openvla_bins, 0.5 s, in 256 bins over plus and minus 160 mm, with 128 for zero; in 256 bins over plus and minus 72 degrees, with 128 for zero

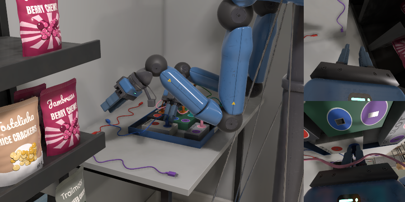R 70 77 1627, -28 93 -23, 88 15 -45, 14. L -152 22 1349, -75 63 22, -37 -13 -92, 32. Base. Camera 1468, -1 -95 -33

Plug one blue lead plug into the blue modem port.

128 122 125 128 128 128 0 128 128 128 128 128 128 86 128 128 128
